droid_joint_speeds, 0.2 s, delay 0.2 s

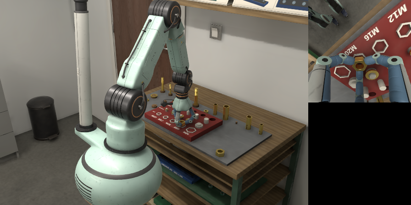R joints -14 32 124 -3 19 -4, 382 102 871, 0 1 -100, 93 37 0, 26, tips 0 -21 131, 18 10 132, -19 11 132. Torso joints 310. Base. Camera -627 -891 1681, 58 69 -44, 76 -65 -3

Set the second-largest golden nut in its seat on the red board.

[0.00, 0.03, 0.00, 0.04, -0.02, -0.10, 0.92, 0.000, 0.000, 0.000, 0.000, 0.000, 0.000, 0.000, 0.000, 0.000, 0.000, 0.000, 0.000, 0.00]
